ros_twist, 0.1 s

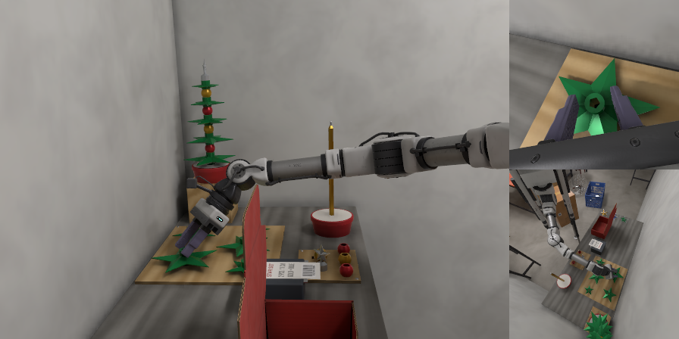R 930 301 42, 21 68 -70, 95 -30 0, 44. Base. Camera -64 919 512, 74 -63 -24, -66 -75 -4

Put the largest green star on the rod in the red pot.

twist: {linear: {x: 0.000, y: 0.000, z: 0.000}, angular: {x: 0.00, y: 0.00, z: 0.00}}
gripper: {position: 0.016}
cmd_vel: {linear: {x: 0.000, y: 0.000}, angular: {z: 0.00}}
